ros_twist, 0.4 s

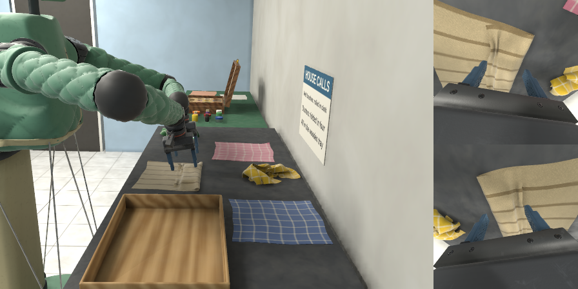R 599 -79 925, 18 14 -97, -98 0 -18, 77. L 597 84 926, 17 -14 -98, 99 0 17, 77. Base. Camera 720 -1458 1431, 0 96 -29, 100 0 2

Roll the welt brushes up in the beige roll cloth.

right_twist: {linear: {x: 0.046, y: 0.021, z: -0.016}, angular: {x: 0.14, y: 0.34, z: 0.01}}
right_gripper: {position: 0.085}
left_twist: {linear: {x: 0.048, y: -0.023, z: -0.016}, angular: {x: -0.13, y: 0.33, z: -0.01}}
left_gripper: {position: 0.085}
cmd_vel: {linear: {x: 0.000, y: 0.000}, angular: {z: 0.000}}
